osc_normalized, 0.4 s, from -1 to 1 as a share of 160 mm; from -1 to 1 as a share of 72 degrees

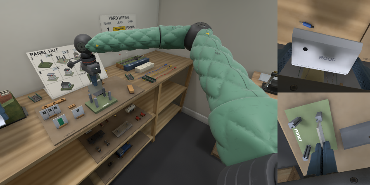R 774 -120 135, 1 -3 -100, 95 31 0, 2. L 628 274 160, -16 -5 -98, 31 -95 0, 105. Camera 140 -42 481, 72 -41 -56, -49 -87 1

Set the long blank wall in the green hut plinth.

[0.004, -0.002, -0.047, 0.016, 0.006, 0.000, 0.99, 0.000, 0.000, 0.000, 0.000, 0.000, 0.000, -0.73]
